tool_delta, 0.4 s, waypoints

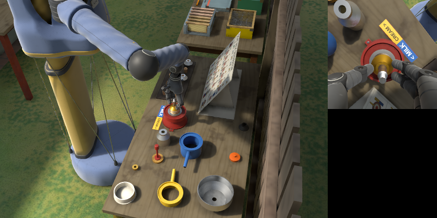R 6 1381 1426, -4 100 -2, -48 0 88, 39, tips 0 -31 176, 15 30 178, -15 32 178. Base. Camera 1507, -3 71 71, 100 4 0

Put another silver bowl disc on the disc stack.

R450529482500500500542t500478501i500521500m500519500 B500501500
